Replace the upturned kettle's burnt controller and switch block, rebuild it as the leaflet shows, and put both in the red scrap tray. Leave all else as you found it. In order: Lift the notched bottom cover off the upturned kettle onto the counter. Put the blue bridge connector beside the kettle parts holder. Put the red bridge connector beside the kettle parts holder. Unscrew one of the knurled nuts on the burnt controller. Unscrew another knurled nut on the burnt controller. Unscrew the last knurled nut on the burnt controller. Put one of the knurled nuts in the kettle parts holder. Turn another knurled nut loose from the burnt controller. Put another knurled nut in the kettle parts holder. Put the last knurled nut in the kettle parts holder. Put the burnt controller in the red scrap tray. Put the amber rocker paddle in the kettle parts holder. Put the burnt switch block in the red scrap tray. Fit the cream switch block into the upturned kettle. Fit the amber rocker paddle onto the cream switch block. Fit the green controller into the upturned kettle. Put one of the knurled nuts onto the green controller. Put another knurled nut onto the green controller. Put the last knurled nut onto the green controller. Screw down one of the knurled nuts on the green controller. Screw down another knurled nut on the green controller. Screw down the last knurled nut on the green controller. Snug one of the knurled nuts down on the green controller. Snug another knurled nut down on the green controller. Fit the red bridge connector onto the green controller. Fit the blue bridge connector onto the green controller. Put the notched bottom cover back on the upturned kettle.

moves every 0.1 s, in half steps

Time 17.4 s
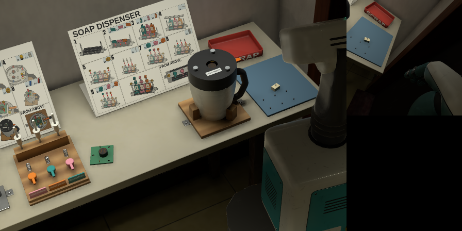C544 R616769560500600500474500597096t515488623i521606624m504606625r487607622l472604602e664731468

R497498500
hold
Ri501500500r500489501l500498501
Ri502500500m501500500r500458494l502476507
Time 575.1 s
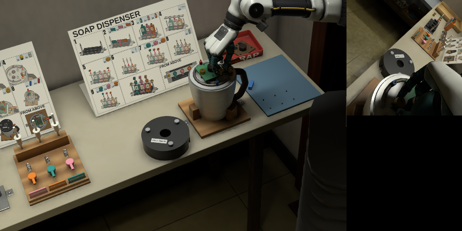C544 R509785593501600500422500438009t510531623i518563625m507545563r490543556l478541551e605745602

R497498494500436500500i500499499
R497502494501472499500
R500504497t502498500i499499500m500499503r500499502l500500501
R501502499t505503501i497501501m499499511r500498510l501498508
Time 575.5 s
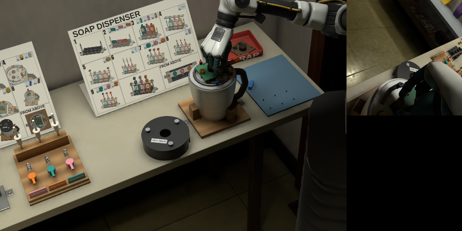C544 R509785592501600500442501418009t511530623i518562624m507545563r490542556l478541551e596750598

Rm499499511
Ri499499501
R499500499i500499500
Rt502507498i501494498m500500498r500500499l500500499
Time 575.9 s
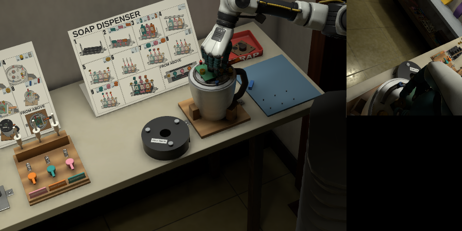C544 R509785592501600500442501418007t514531625i516562625m506544574r490541566l479539559e596750598

Rt502512496i501489496m500500497r500500497l500500497
Rt502513495m500500497l501500497
Rt502514496i502489497m500500497r500500497
Ri502489497m500500497r500500497l501501498
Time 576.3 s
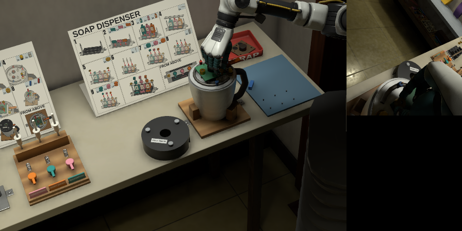C544 R509785592501600500442501418005t515532624i516560625m506544570r490540562l479539556e596751598

Rm500500497l500500498
Rm500500497r500500497l500500498
Rm500500497r500500497l500500498
Rt503521493i503482493m500500497l500501498
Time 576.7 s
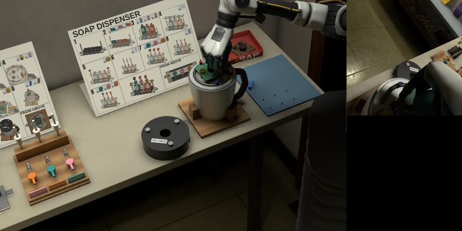C544 R509785592501600500442501418005t515532624i516560625m506544567r490540559l479540554e596751598

Rt504531486i505472486m500500497r500501498
R500500497500504500500t504533485i505471485l500501499
R500500497500512500500t504533485i505470485m500501498r499501498l500501499
R500500497500518500500l500501499
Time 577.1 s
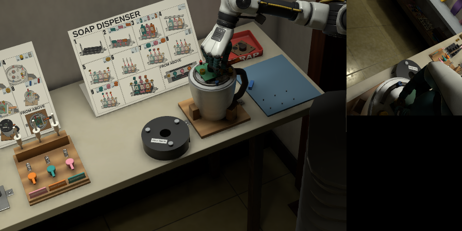C544 R509785592501600500438501421003t513533624i516559624m506544564r490541557l478541552e597750598

R500500497500520500500r500501499l500501499
R500500497500520500500
R500500497501520499500t509532485m500500499r500502499
R503500497501520499500
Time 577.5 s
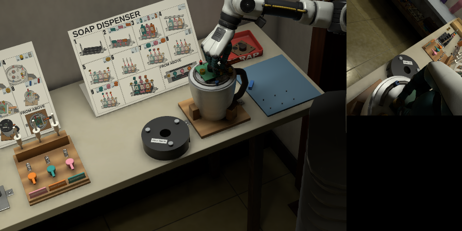C544 R508785593501600500428501431001t509535623i516557624m506545563r490543556l478542551e601749599

R503500497500520500500
R503500497500520500500
R503500497500520500500t512531486
R503500497500522500500
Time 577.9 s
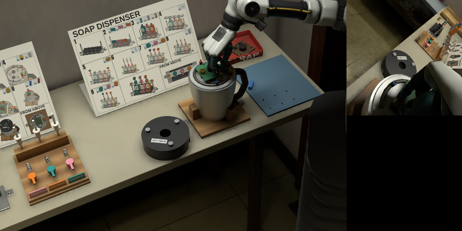C544 R508785593501600500419501441000t508536623i516557624m506545562r490543556l478542551e604747600

R504500499501522499500t514531485i505473486
R504500499501518499500
hold
Rt516530486
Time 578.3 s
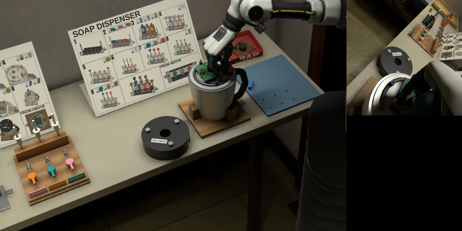C544 R508785593501600500414501449000t508537622i517557624m506545562r490543556l478542551e606746601

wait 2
R503498497t510517494i502484494
R503496497t501502500i500498500
Rt500498500i500502500
Rt500496500i500504500
Rt503493500i500505500m500500502r500499502l500499501
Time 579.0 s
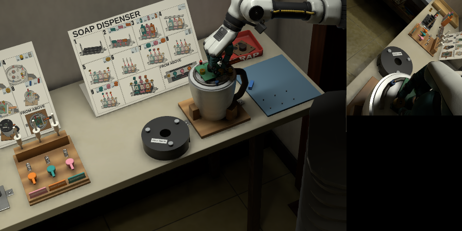C544 R509785593501600500414501449005t507533623i517561624m506545562r490543556l478542551e606746601

Rt506492501i499507500m500499506r500498503l500498503
Rt506495501i498508500r500498507l501498506
Ri497508501m500500506r500500505l500499504
R499488499t503500501i498506501m500500503r500499503l500500502
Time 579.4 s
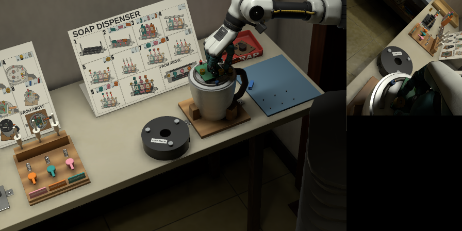C544 R509785593501600500414501449014t513527624i515568625m506544569r490542562l478540556e607746601

R497472503500498500500m500500502r500500502l500500502
R490462516500490500500m500500502r500500502
R482466533501482499500i500496500m500500502r500500502
R479478544500476500500i500495500m500500504r500499503l501499502
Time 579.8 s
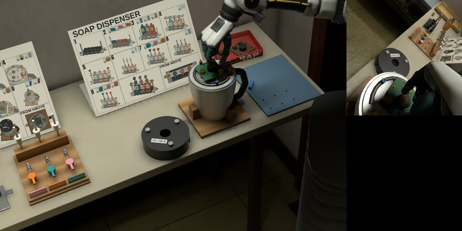C544 R507779598502600501418502442015t515527624i514570625m506544572r490541564l478540558e603743603

R479490544499474501500i501494500r500499502
R483500537499476501500t500508498i501493498m500500501r500499501
R486508526499482501500t500501500i500499500m500500501
R493508513499490501500t500499500i500500501
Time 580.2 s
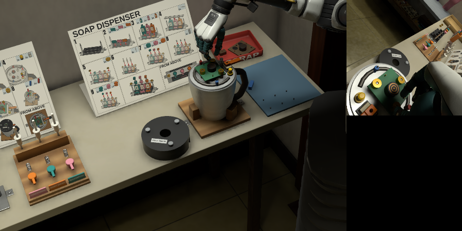C544 R503780605500600499428500431009t515531624i515565625m507543574r490540566l479539559e593746601

R499502504500496500500i500502501
hold
hold
hold
R497508497503500500500
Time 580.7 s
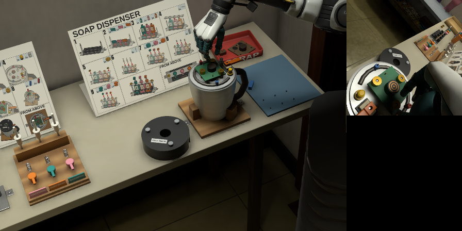C544 R503780605501600499429500430012t515528624i515566625m507543575r490540566l479539559e592747600

R497518497504498501500
R497520497
R500516497
R501510499
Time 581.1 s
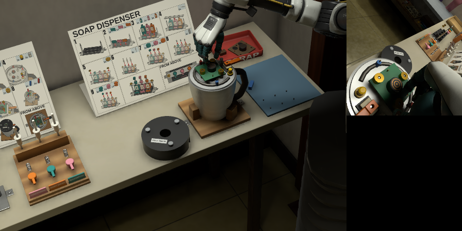C544 R503784605500600501429501429012t515528624i515566625m507544575r490540566l479539559e591749598

R501506499t500505500i500495500
hold
Rt500502500i500497500
Rt500504499i500497499m500500499
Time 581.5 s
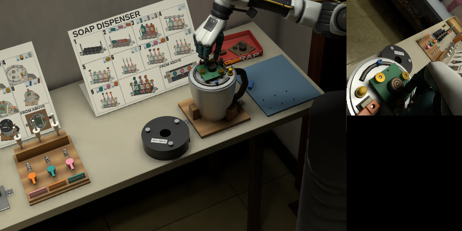C544 R503785605500600501429500429009t515530625i515563626m507544575r490540566l479539559e591750598

Rt501509497i501493497m500500497r500500498l500501498
Rt502514496i502488496r500500497l501500497
Rm500500497r500500497l501500497
Rt501513496i502490497m500500497r500500497l501500497
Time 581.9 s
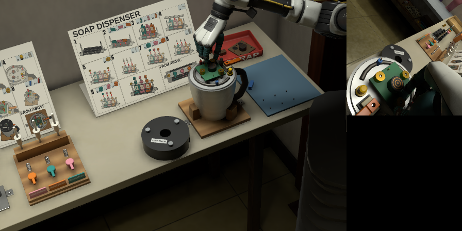C544 R503785605500600501429501429005t515532624i516560624m507544571r490540563l479539557e592750598

Rm500500497r500500497
Rm500500497r500500497l500500498
Rt502521493i503482493m500500497r500500497l500500498
Rt503531486i505472486m500500497l500501498
R501500496501504499500t503532486m500500497r500501498l500501498
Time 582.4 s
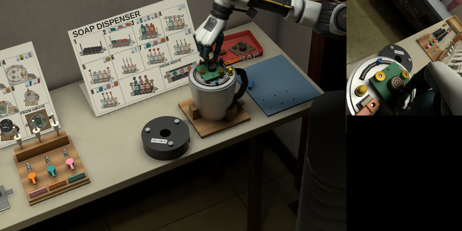C544 R503785606500600501429501430003t515533624i516559624m507544567r490540559l479540553e592750598

R501498496500512500500t504532485i505471485m500500497
R501498496500518500500i505472486m500500497r500501498l500501499
R501498496499520499500m500501498l500501499
R501498496499520499500
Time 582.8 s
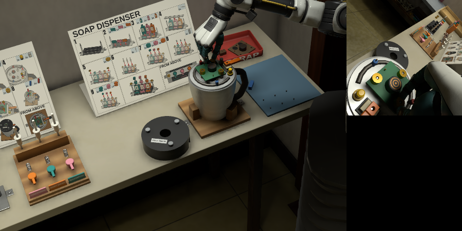C544 R502785606500600501421501439001t510535623i517558624m507544563r491541557l479541552e594749599

R504498496501520499500t510530486r499501499l500501499
R504498496501520499500
R504498496500520500500
R503498497500520500500t513530486r500502499
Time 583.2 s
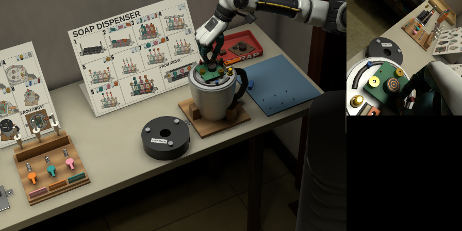C544 R502785606501600501413501450001t509536622i517558624m507545563r490542556l478542551e598748599

R503498497500520500500
R503498497500520500500
R504498496500520500500
R504498496501516499500t515529486
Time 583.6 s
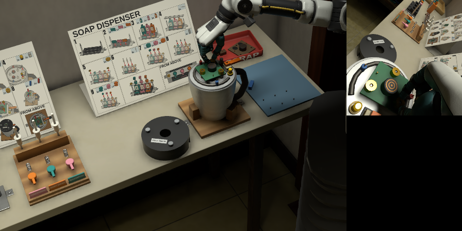C544 R502785606500600500407500462000t508536622i517557624m507545563r490543556l478542551e601748600

hold
Rt517529486
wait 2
R504496496t509516495i501486495
R504494496500498500500t499500500i500499500
R504490493500478500500t500498500i500502500
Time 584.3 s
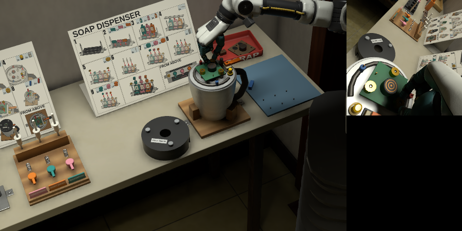C544 R502785606501600501407501463001t508535623i517558624m507545563r490543556l478542551e601748600

R504488493499456501500t501496500i501503500
R503488494499444501500
R501494496500444500500
R500500497501464499500
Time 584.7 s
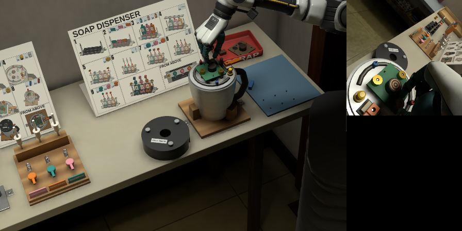C544 R503784605500600500425500434007t509532622i518562624m507545563r490543556l478542551e594748599

R500504497
R500504497501498499500
R501504499t506501502i497500501m499499511r500497510l501497509
hold
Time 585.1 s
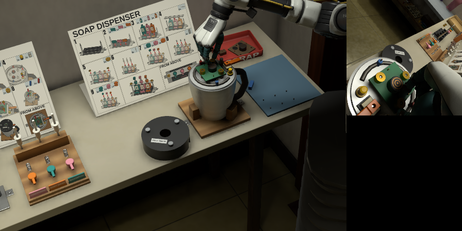C544 R503785605500600501429501429007t510531623i517561624m507544565r490542557l478541552e591750598

Rt505498501i498500501
Rt502504499i500500499l500500502
Rt500510497i501494498m500500498r500501498l500501498
Rt500515496i502490496m500500497r500500497l501500497
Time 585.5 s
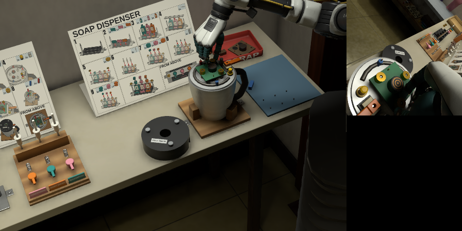C544 R503785605500600501429501429006t514531624i516560624m506544573r490541564l479539558e591750598

Rt499513496l501500497
Rt499513496i501489497m500500497r500500497l501500497
Rm500500497r500500497
Rm500500497l500500498
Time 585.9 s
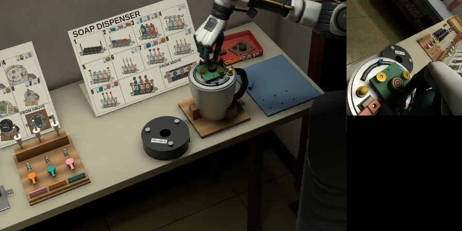C544 R503785605500600501429501429005t513532624i516560625m506544569r490540561l479539555e592750598

Rm500500497r500500497l500500498
hold
Rt500522492i503481492m500500497r500501498l500501498
Rt502532486i505472486m500500497
R499500499500504500500t503532485i506471485r500501499
R500500497500510500500t504533485i506470484m500501498r499501499l500501499
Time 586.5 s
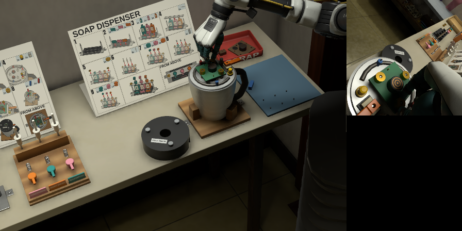C544 R503785605500600501429501429002t508535623i516559624m506544565r490541558l479540552e592750598

R503498497500516500500t508530487i505471485m500501498
R504498496501518499500t509529487r500501499l500501499
R503498497501518499500r500501499l500501499
R503498497500518500500
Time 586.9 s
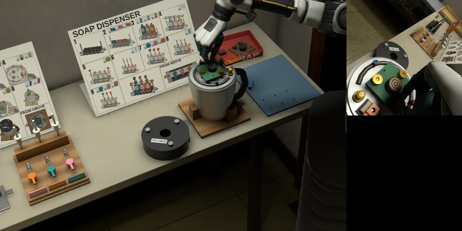C544 R502785605501600501421501439000t505537622i517557624m506545563r490542557l478541551e595749599

R504498499500518500500
R504498499500518500500t513528488i504474486r500501499
R504498501501518499500
R504496501501520499500t517525489
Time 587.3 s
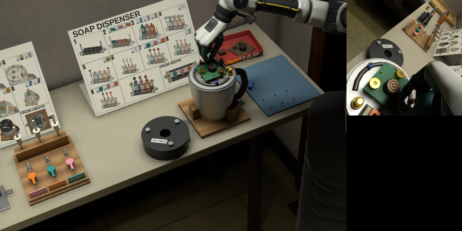C544 R502786605500600500414500449000t502541620i518555623m506545563r490543556l478542551e598749599

R504496501503520500500t516525489
R504498501503518500500
R506496500503514500500
hold
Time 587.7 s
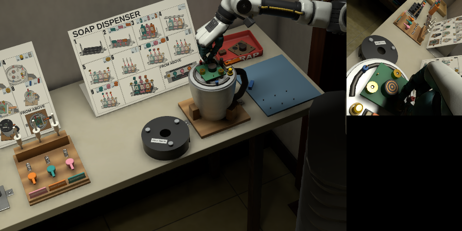C544 R502785605500600501408500460000t506552616i518553623m506545563r490543556l478542551e600749599

Rt512514494i504475487
R510496504t509510496
Rt509510495i504476487
Rt509511495
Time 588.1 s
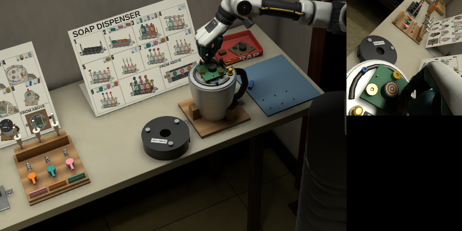C544 R502786604500600501408500461000t509555616i517552623m506546563r490543556l478542551e601749599

R509494506t508502499i502484492m500499503r500499502l500499501
R509492506t507485506i500501500m500500504r500498506l501499503
R510486504t506473508i497513502m500498510r500499506l501497506
R510484501t504472509i494515502m500499506r500498508l501498507
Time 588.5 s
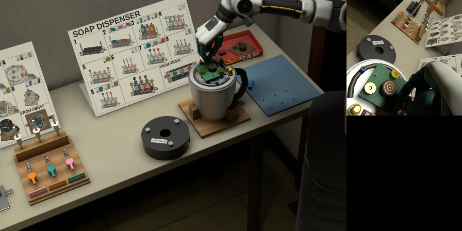C544 R502784605500600501408501461000t512549618i517559625m506544569r490541561l479540555e601748600

R508484500t506468508i497511501m500500506r500499505
R504488499499502499500t504473505i499504500m500500502r500499503
R500490497t501488502m500500502r500500501l500500501
R497492497500500500500t499501500l500500501
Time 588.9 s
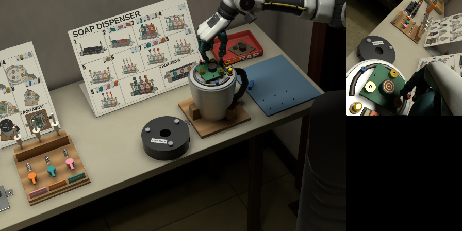C544 R503782606501600501408501462021t517520625i516566625m506544573r490540565l479539559e601746601

Rt498507499m500499501
hold
hold
Rt500501500
hold
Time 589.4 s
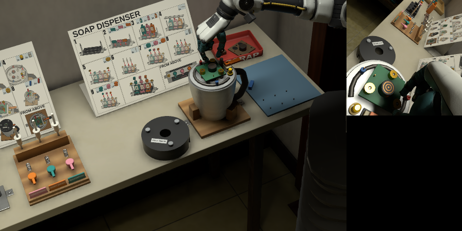C544 R503782606501600501408501461014t515526624i516566625m506543574r490540566l479539560e601746601

R500498497500518500500t500501500i500499500
R503498497499552501500t500506499i500494499m500500499r500500499l500500499
R504500496499570501500t500503500i500499500m500500501r499500500l501500500
R501504496500566500500t500508499i500494499m500500499r500500499l500500498
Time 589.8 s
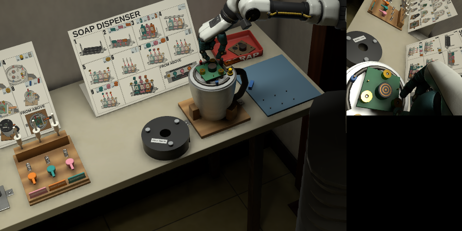C544 R503782606500600500400500494008t515530624i516563625m506543574r490540565l479539559e605747601

R499510496501546499500t500498501i499503501m500500501r500500501l500500501
R499512496
R499510499
R499508499
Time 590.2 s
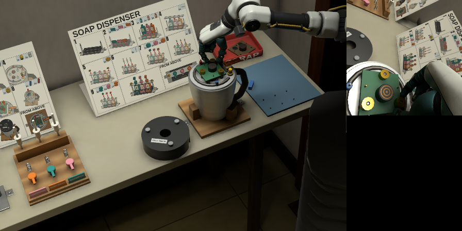C544 R503785605501600500400501509011t515529625i515566625m506543574r490540566l478539560e605754595

Rt500503499i500498499
Rt500508498i501493498m500500498r500500499l501500498
R500500497499500499500t501513497i502488497m500500497r500500497l501500497
Rt501513496i502488496m500500497
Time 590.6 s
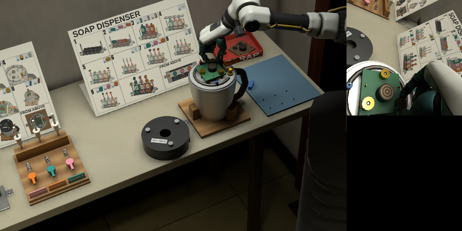C544 R503785605501600500400501509004t515534624i516561624m507543572r490540564l479539558e604754595

Ri502489497m500500497r500500497l501500497
Rm500500497r500500497
Rt501511497m500500497l501500497
Rm500500497r500500497
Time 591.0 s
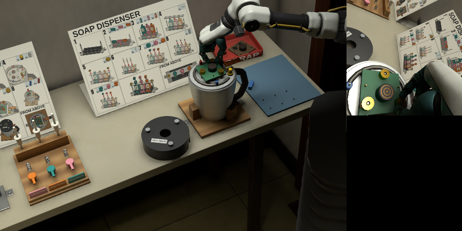C544 R503785605501600500400501509003t515534623i516561624m507544569r490540561l480539555e604754595

Rm500500497r500500497l500500498
hold
Rm500500497r500501497l500501498
Rt502514495i502486495
Rt503524490i504477490m500501498l500501499
R500498497500502500500t504529487i505473487r499501499l500501499
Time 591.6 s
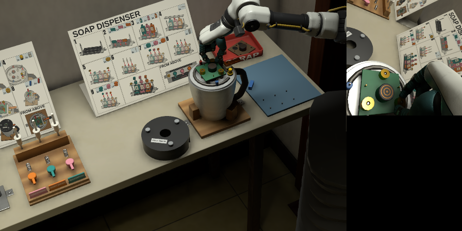C544 R503785605501600500400501509003t515534623i516560624m507544564r491541557l479540552e604754595

R500498497500508500500t504530486i506472486m500501499
R500498497500514500500m500501499r499502499l500501499
R500498497500516500500
R500498497500518500500
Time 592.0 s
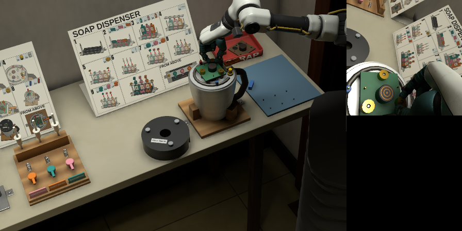C544 R503785605501600499401501517003t514535623i516560624m507545563r490542556l478541551e604756593

R499498499501518499500
R500498500501518499500
R500498500500518500500
R500498500500518500500
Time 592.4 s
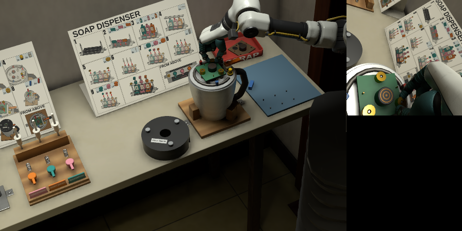C544 R503785605501600499404501527003t513535623i516560624m507545563r490543556l478541551e603759590

R500498500501518499500
R501498499501516499500
R501498499500510500500
Rt509530486i506472487
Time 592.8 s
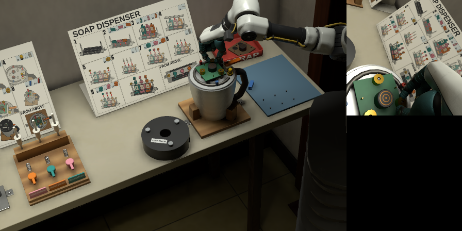C544 R503785605501600499408501539002t512535623i516560624m507545563r490543556l478541551e601763587

hold
hold
R501498501501506499500
R501500501501512499500
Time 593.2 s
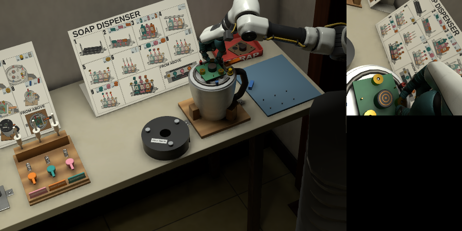C544 R503785605501600499408501540003t513535623i516560624m507545563r490543556l478541551e601763586

R503500500501516499500
R503500500500516500500
R503500500500516500500
R503500500501514499500
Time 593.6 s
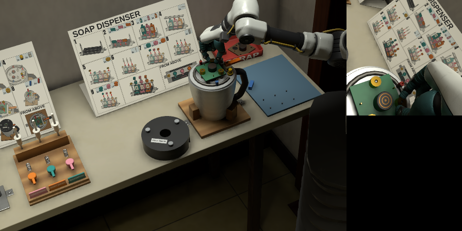C544 R503785605501600499413501549003t513535623i516560624m507545563r490543556l478541551e599766583

R503498500501510499500
hold
Rt510530486
hold
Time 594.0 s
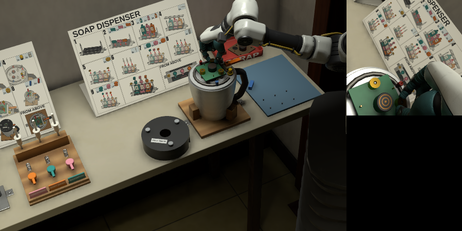C544 R503785605501600499415501553003t513535623i516560624m507545563r490543556l478541551e598767581

hold
R503500500501508499500
R503500500500516500500
R503498500500522500500
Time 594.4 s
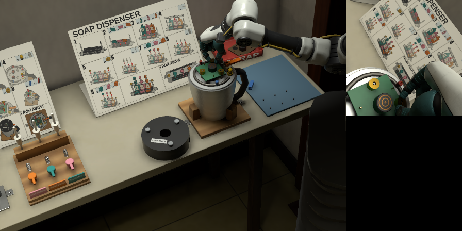C544 R503785605501600499418501557003t514535623i516560624m507545563r490543556l478541551e596768579

R503498500501520499500
R503500500501512499500
hold
hold
